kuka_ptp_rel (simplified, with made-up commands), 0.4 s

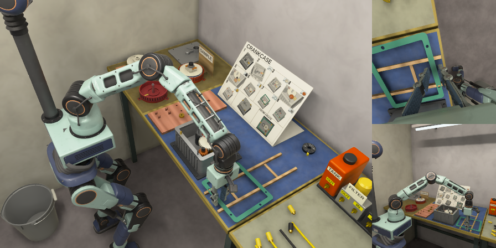R joints 38 56 -41 74 37 64 6, 326 -530 30, -1 0 -100, -100 -3 1, 28. Torso joints 334. Base. Camera -132 -1036 1061, 38 61 -70, 85 -53 0

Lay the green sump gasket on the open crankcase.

PTP_REL {A1 0.05, A2 -0.24, A3 0.17, A4 0.50, A5 0.24, A6 -0.56, A7 -0.30}
GRIP(8.5)
